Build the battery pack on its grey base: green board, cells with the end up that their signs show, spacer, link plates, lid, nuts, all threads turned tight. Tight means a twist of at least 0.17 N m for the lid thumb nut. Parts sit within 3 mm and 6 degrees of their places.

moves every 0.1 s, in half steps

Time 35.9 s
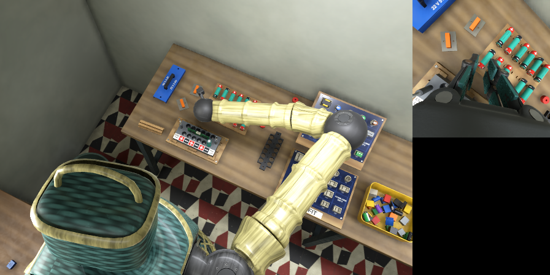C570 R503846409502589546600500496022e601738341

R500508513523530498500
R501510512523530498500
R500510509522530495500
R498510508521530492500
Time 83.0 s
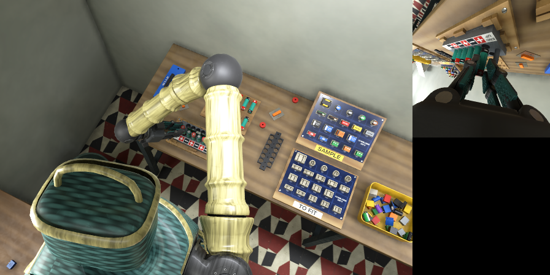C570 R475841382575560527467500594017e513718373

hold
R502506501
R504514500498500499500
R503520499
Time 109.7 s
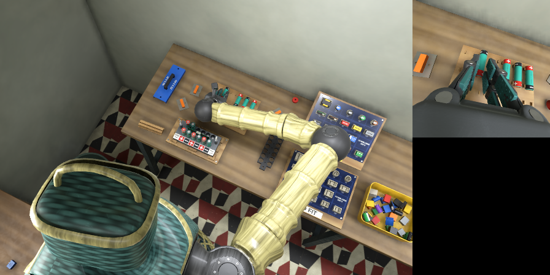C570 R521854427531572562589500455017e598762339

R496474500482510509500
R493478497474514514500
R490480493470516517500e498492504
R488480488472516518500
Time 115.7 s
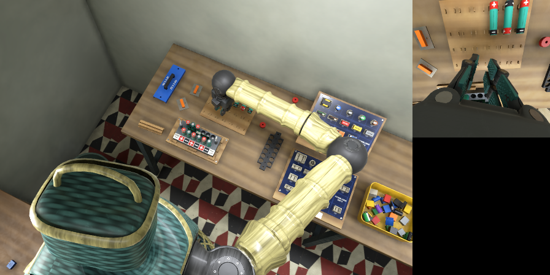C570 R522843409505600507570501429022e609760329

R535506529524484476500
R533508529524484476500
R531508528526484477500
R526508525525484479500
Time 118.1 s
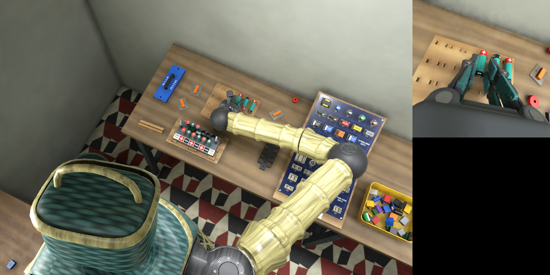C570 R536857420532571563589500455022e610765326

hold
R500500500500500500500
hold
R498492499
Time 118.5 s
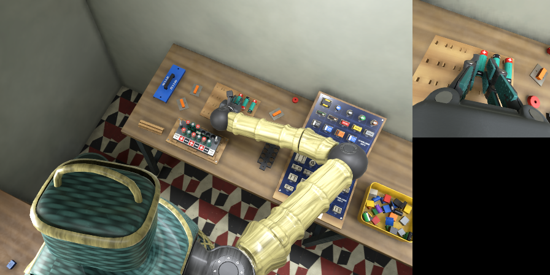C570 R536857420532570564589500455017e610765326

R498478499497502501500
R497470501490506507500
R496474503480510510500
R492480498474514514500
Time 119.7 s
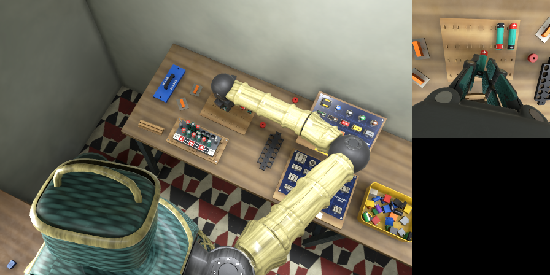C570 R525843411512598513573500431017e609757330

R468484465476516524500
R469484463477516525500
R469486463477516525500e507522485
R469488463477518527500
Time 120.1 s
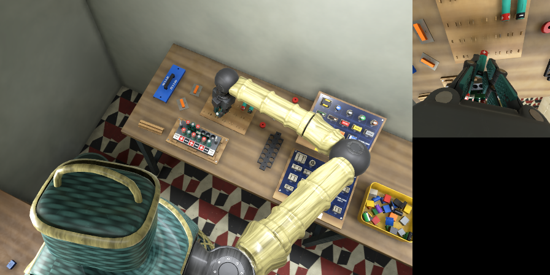C570 R518840403494600495564501423017e610760328

R469492463478518527500
R470492464480516528500
R472494465480516528500
R475496468482516529500
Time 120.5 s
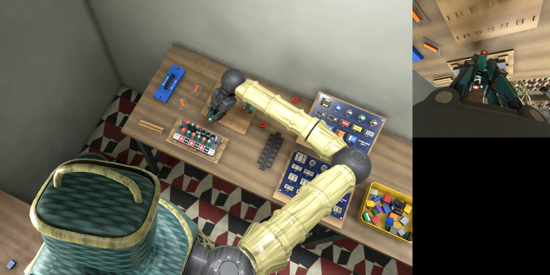C570 R513838397475596484555501416017e613765323

R475500468482516529500
R480502471484516530500e513542462
R483504475484516530500e513548458
R488506479486516531500
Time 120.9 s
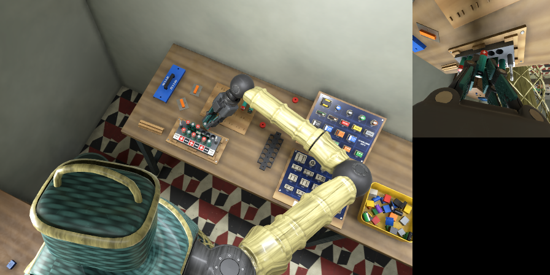C570 R508838391452585477544501410017e616774315

R490508484486516529500
R494510489488514525500
R498508495493510521500
R499506497497508512500
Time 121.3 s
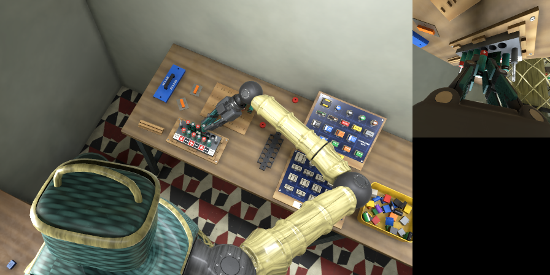C570 R507840388434571476534501406017e617781308

hold
R498500499499500502500
hold
hold
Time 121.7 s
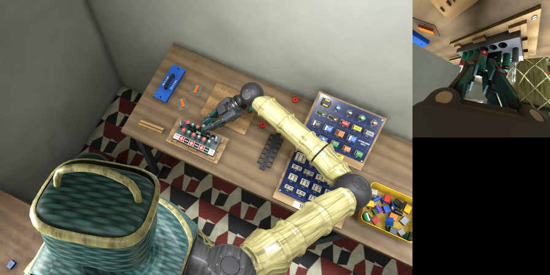C570 R507840388433570477533501406017e618782307

R496506498503500499500
R493514497
R495518497
R497520501
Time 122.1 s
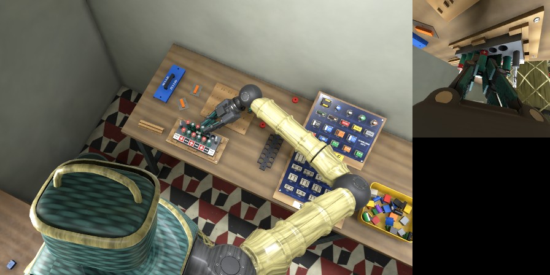C570 R506843388433571478533502406017e617783306

R499524502
R500526500
R500518500
hold
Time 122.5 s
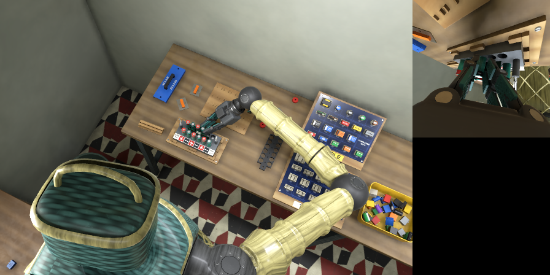C570 R506847388433571477533502406017e616785307

hold
R498502499501500498510
R498502499501500498505
hold
hold
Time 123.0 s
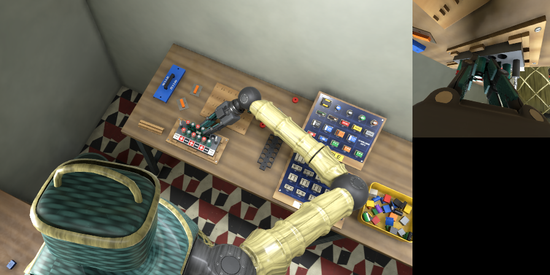C570 R506848388434571478533502406022e616785307

R500496500
R506488501501498498500
R512480503503496495500
R512482508508492484500e501476516
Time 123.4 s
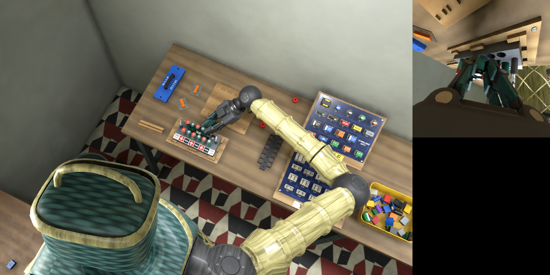C570 R507846388435573477535502406022e617783307

R511486510512486475500e495470529
R512490512512484470500
R517492517514484471500
R520494518514484469500
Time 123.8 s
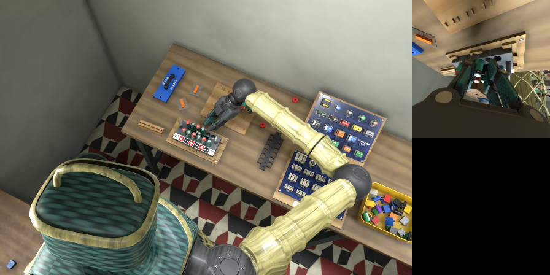C570 R510844391453586479545502411022e616775313

R525494523516484470500
R528494524516484470500
R529496527518484471500
R531498528520484472500
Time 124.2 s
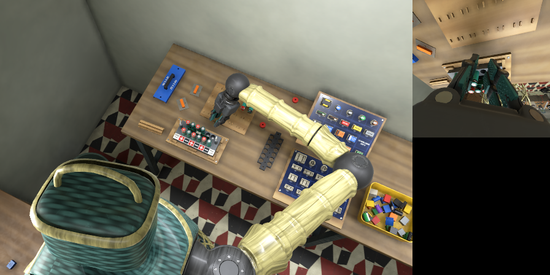C570 R516843396476596486556502417022e615767320

R533500529519484474500
R537500530519484474500e495476515
R537502530521484474500e498480510
R536502532523484473500e498482508
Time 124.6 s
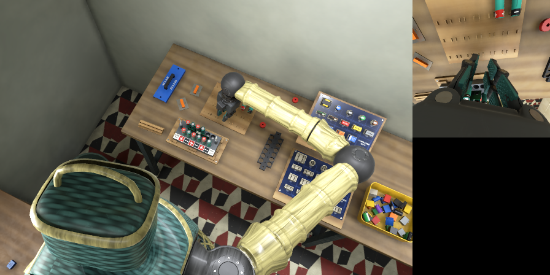C570 R524843402496600499566502425022e614761323

R537504530523484473500
R535506529523484475500
R535506529524484476500
R533506529525484479500
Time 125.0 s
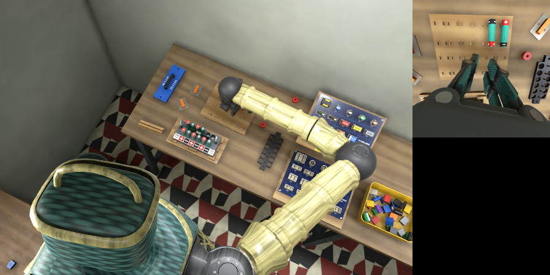C570 R531844408511598514574501432022e614758324

R532506526525484479500
R529510522525484479500
R526510521527484480500
R523510517527486480500
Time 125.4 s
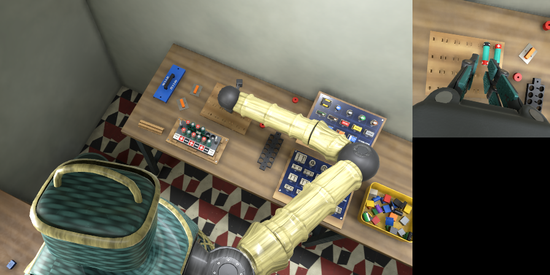C570 R539846415525590537582501443022e615757323

R520512514529486480500e506516487
R514512509528484482500e508520484
R508512506527484484500
R505508504523488489500
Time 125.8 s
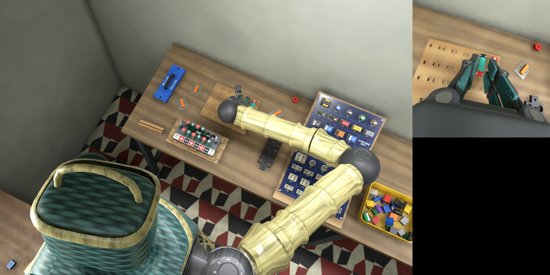C570 R542848417530578555588500452022e616760320

R502508501515492492500
R501504498508496497500
hold
R500498500500500500500
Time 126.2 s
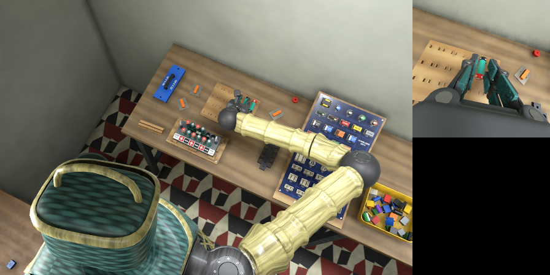C570 R542849417531571564590500456022e617761319

hold
R498502499
R504514497
R506524496500502500500
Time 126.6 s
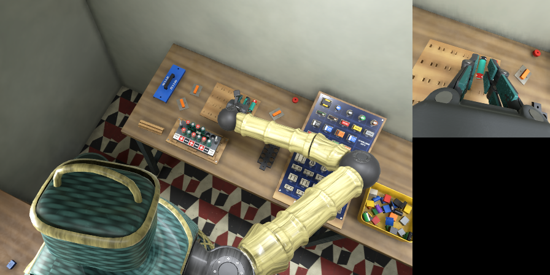C570 R543850417531571564590500456022e617762319

R505526498
R503524499
R501522498
R498518499
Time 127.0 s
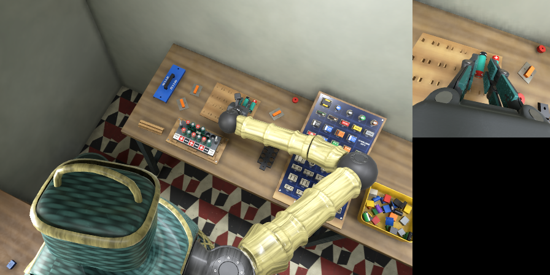C570 R544856416531571563590500455022e616765319

R500510500
hold
hold
R500500500500500500478
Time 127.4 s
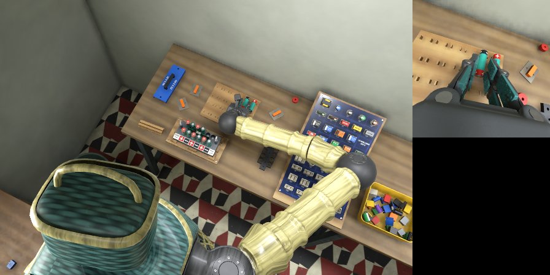C570 R544857416531571563590500456022e616765319

hold
hold
hold
R498496499
R497484501497500501500
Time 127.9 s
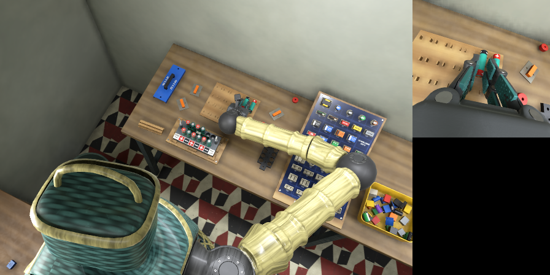C570 R544857416531571563590500456017e616765319

R499472502495502502500
R497472501486508507500
R494478499477514511500
R486478498473516516500
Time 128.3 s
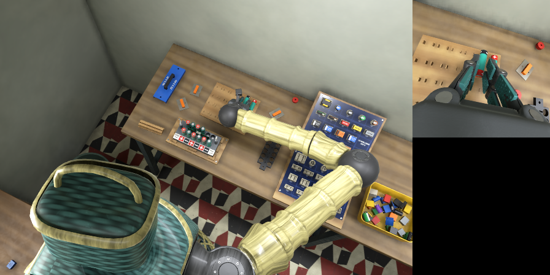C570 R543852416531576557588500452017e616761320

R482478492472516518500
R480478486472516518500
R477478483471516520500
R470480479473516520500e494498508
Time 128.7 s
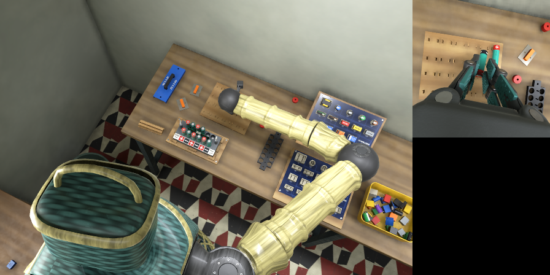C570 R540848414526590536582500442017e615757323

R469480477473518520500e496504505
R469482472474518523500
R466480469474516523500
R464482468476516524500
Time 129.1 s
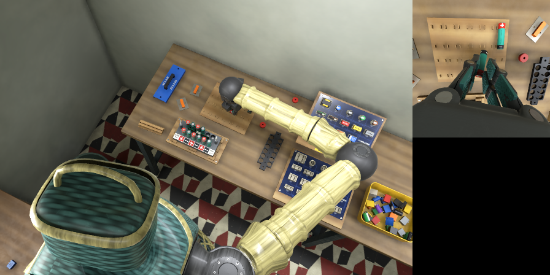C570 R532843408512599513573500431017e614758324

R464484468476516524500
R465486466477516525500
R466486464477516525500
R467488462478518527500
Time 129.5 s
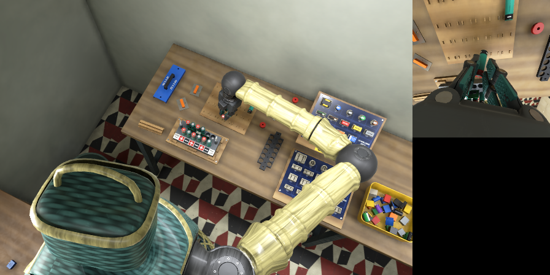C570 R524840401494600495564500423017e615760323

R466492464478518527500e507532479
R468494465480516528500
R470496466480516528500
R472496469482516529500
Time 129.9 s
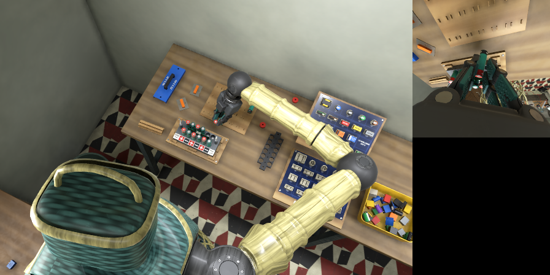C570 R517838393472595483554500416017e617766318

R476500471482516529500
R479502475484516530500
R483504479486518531500
R488508483486518529500
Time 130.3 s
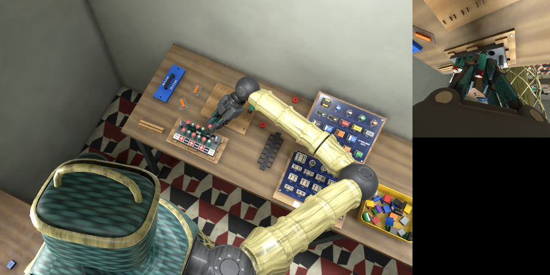C570 R513838388450583477543500410017e619773310

R491510487488516530500
R495508491491512524500e505538465
R498506495494508517500
R499504497497504507500
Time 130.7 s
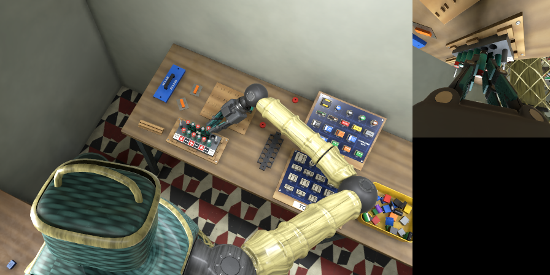C570 R512840386435572476535500406017e620780303

hold
hold
R497508501
R496514498
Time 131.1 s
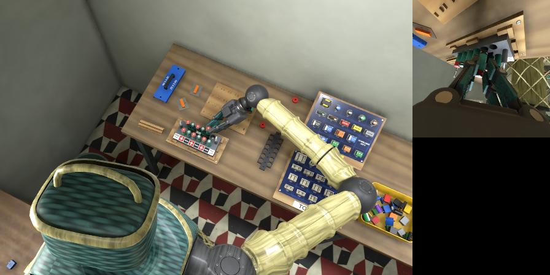C570 R511841386434571477533500406017e620780303

R496518498
R498520499
R498524499
R498526499
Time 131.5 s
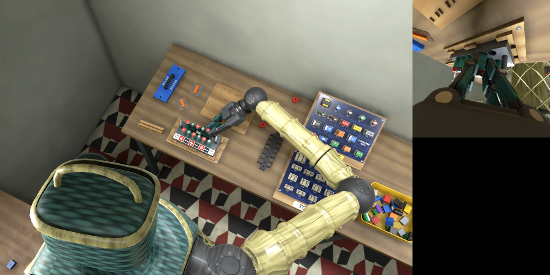C570 R511845385434571476534500406017e620782303

R498518499
hold
hold
R498502499501500498510
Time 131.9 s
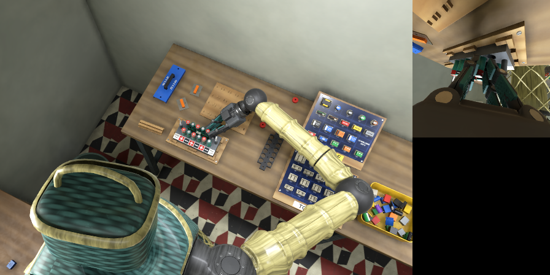C570 R511847385433571477533500406017e619783303

R500502500501500498505
hold
hold
R502494501
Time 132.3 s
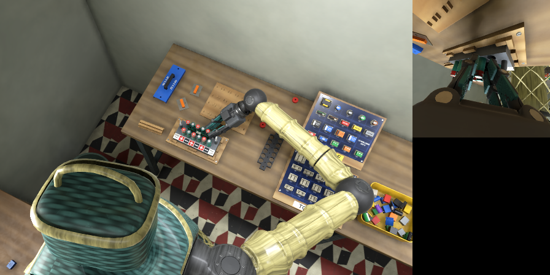C570 R511848385434571477533500406022e619783303

R507484503502498496500
R513478506505494489500
R512482508509490480500e499472522
R511488510511486472500e495470531
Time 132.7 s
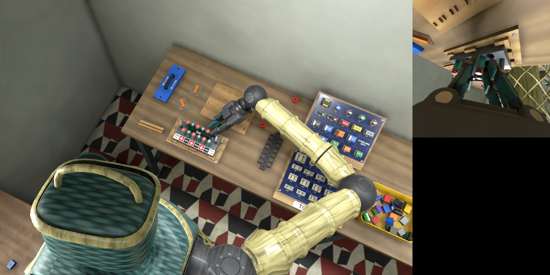C570 R514844386441577477537501407022e620779305

R514492513513484468500
R518494517514482469500
R524494520515482472500
R529494522516484470500
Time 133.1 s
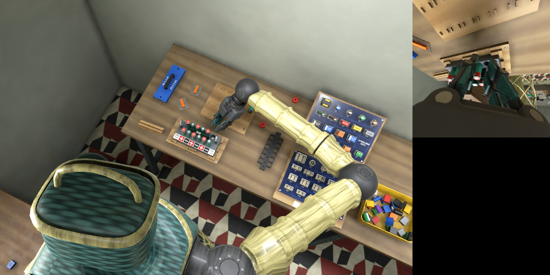C570 R517843389459589479548501412022e618771313

R532494526518484471500
R534498527518484471500
R534500527517484473500
R537500528520484472500
